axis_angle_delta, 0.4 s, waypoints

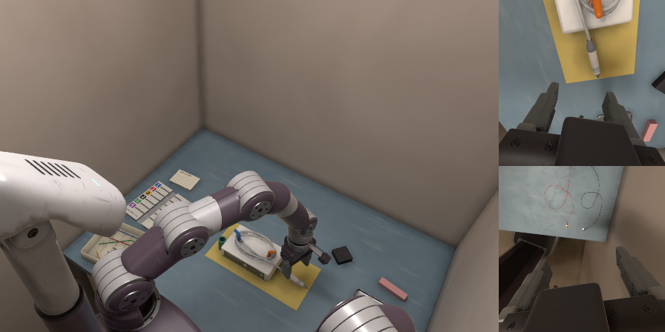R 403 -260 277, 0 0 -100, 59 -81 0, 94. L 540 111 145, 1 -6 -100, 100 -4 2, 65. Base. Camera -58 -302 1298, 47 51 -72, 77 -64 5

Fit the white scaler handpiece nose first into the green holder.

right position: 0.0 0.0 0.0
left position: 2.9 1.7 -3.5; rotation: -0.06 0.04 1.00 26.3; gripper: 6.2
base: 0.0 0.0 0.0
